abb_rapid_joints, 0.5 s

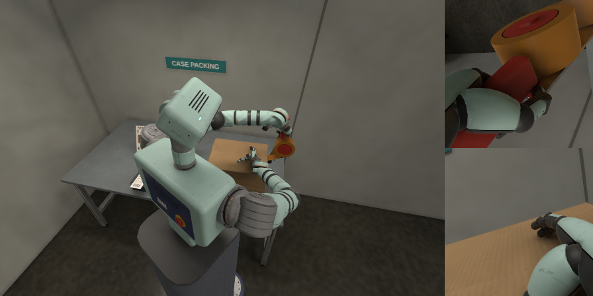R joints 54 14 -72 63 -6 -6 139, 516 147 322, -6 90 -44, 99 9 5, 81, tips 12 -31 89, 18 110 89, 3 111 91. L joints 84 13 -61 57 61 -83 -21, 651 -6 516, 72 55 -42, -27 78 57, 0, tips 47 -45 86, 17 -37 73, 5 -29 67. Torso joints 448. Base. Camera -269 -385 1157, 57 51 -64, 67 -75 0
T_ROB_R: MoveAbsJ [53.5,13.7,-72.5,62.9,-5.6,-6.1,139.2], vmax, fine, tool0;
T_ROB_R: g_MoveTo 80.6;
T_ROB_R: Set_thumb [12.3,-31.3,88.6];
T_ROB_R: Set_index [17.8,110.1,89.4];
T_ROB_R: Set_middle [3.2,110.8,90.6];
T_ROB_L: MoveAbsJ [83.7,13.0,-61.5,57.2,60.8,-82.8,-20.9], vmax, fine, tool0;
T_ROB_L: g_MoveTo 0.0;
T_ROB_L: Set_thumb [46.7,-44.5,86.1];
T_ROB_L: Set_index [17.4,-36.7,73.3];
T_ROB_L: Set_middle [4.5,-28.6,66.5];
Set_torso [447.5];
Set_base [0.0,0.0,0.0];

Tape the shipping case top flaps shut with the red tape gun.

T_ROB_R: MoveAbsJ [53.3,13.4,-72.3,62.3,-6.0,-5.6,138.9], vmax, fine, tool0;
T_ROB_R: Set_thumb [8.3,-32.3,88.5];
T_ROB_R: Set_index [18.0,109.9,90.2];
T_ROB_R: Set_middle [-1.3,110.4,90.8];
T_ROB_L: MoveAbsJ [76.9,26.0,-60.7,79.3,55.4,-80.7,-9.4], vmax, fine, tool0;
T_ROB_L: Set_thumb [21.0,-69.4,61.6];
T_ROB_L: Set_index [14.1,-37.6,42.6];
T_ROB_L: Set_middle [5.9,-37.7,40.8];
Set_base [0.0,0.1,0.0];
